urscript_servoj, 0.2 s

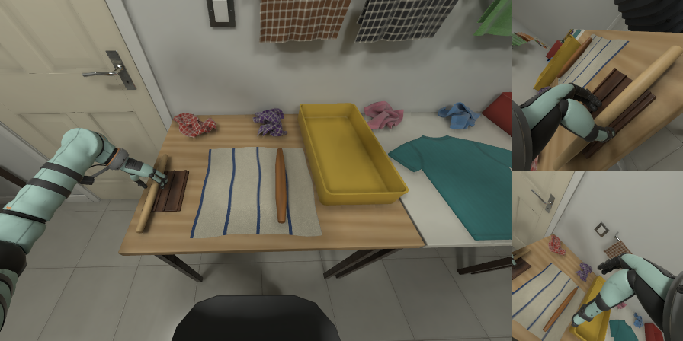R joints 157 39 -88 76 -105 114 -148, 404 44 550, 0 0 -100, 100 0 0, 81, tips 13 -10 103, 18 89 104, 3 90 105. L joints 36 54 -16 78 127 -106 -43, 494 338 32, 0 0 -100, -5 100 0, 43, tips 13 -11 105, 18 -67 105, 4 -67 105. Torso joints 225. Base. Head 0 43. Camera 151 2 542, 62 0 -78, 0 -100 0
servoj([2.7346, 0.6722, -1.5408, 1.3212, -1.8283, 1.9870, -2.5767]) # right
rq_move(0) # right
set_thumb([0.013, -0.010, 0.103]) # right
set_index([0.018, 0.089, 0.104]) # right
set_middle([0.003, 0.090, 0.105]) # right
servoj([0.6320, 0.9439, -0.2778, 1.3583, 2.2133, -1.8471, -0.7497]) # left
rq_move(118) # left
set_thumb([0.013, -0.011, 0.105]) # left
set_index([0.018, -0.067, 0.105]) # left
set_middle([0.004, -0.067, 0.105]) # left
set_torso([0.225])
set_base([0.000, 0.000, 0.0000])
set_head([-0.0011, 0.7497])

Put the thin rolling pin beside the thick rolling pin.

servoj([2.7350, 0.6727, -1.5407, 1.3221, -1.8282, 1.9872, -2.5763]) # right
servoj([0.6220, 0.9355, -0.2760, 1.3537, 2.1983, -1.8378, -0.7656]) # left
rq_move(119) # left
set_index([0.018, -0.068, 0.105]) # left
set_base([0.000, 0.000, 0.0001])
